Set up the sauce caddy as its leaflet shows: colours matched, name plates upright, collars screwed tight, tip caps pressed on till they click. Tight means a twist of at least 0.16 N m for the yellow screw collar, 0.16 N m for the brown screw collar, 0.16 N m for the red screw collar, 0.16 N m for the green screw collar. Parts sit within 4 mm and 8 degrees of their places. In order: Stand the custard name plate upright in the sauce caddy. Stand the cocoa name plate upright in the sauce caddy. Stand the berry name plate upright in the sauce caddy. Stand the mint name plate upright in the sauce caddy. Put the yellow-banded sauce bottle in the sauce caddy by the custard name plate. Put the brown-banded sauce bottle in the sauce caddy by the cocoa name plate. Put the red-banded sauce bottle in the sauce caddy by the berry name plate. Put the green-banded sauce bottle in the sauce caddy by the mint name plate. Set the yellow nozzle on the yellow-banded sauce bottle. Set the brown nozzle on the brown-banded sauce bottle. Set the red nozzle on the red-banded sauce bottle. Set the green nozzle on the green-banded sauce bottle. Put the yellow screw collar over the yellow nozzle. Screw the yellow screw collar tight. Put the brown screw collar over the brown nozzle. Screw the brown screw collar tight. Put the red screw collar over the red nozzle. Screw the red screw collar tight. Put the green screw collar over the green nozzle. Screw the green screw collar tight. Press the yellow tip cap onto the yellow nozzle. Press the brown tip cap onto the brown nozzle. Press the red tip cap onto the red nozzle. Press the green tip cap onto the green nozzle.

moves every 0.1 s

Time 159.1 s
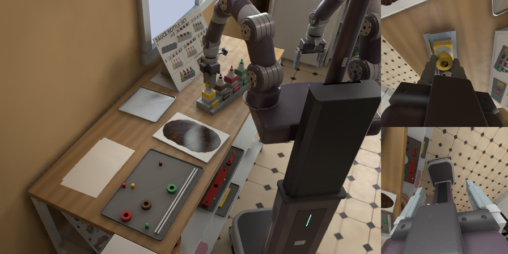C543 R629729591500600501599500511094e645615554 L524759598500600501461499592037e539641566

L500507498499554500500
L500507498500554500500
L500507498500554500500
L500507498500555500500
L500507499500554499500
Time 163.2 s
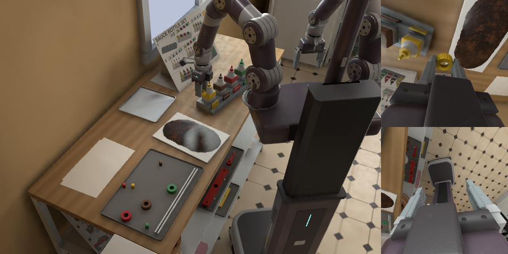C543 R629729591500600501599500511094e645615554 L512755572500600500451500413037e533633552

L478520445499478501500
L479520445499479501500
L479521445499479501500
L478522444499479501500
L478522445499479501500
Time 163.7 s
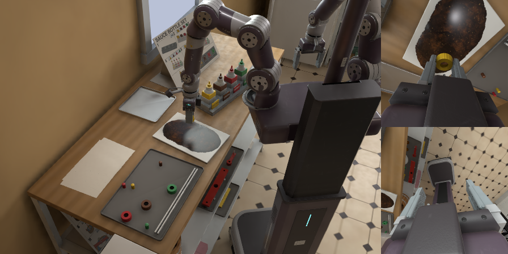C543 R629729591500600501599500511094e645615554 L500767542500600500490500400037e516640538

L478521446499479501500
L478521446499479500500
L478522446499478500500
L477522445499478501500
L478522446499479501500
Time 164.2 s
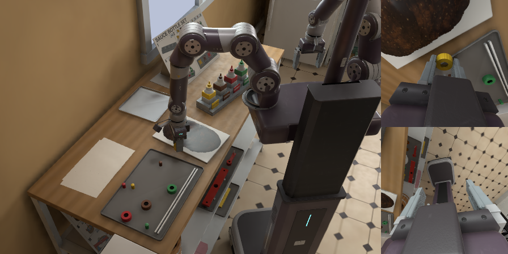C543 R629729591500600501599500511094e645615554 L487780514501600499531499405037e502652516

L479522450499481501500
L485519465499487501500
L492516479499492501500
L497511491
L499506498500499500515
